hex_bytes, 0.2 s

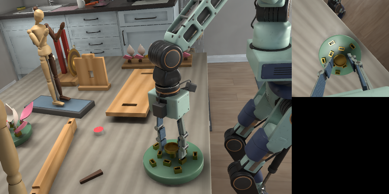R 25 500 641, 0 100 0, 76 0 -65, 56. Base. Camera 564, -5 46 89, 99 10 0

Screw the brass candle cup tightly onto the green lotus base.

80B7FB7FA8028052C497E800800800
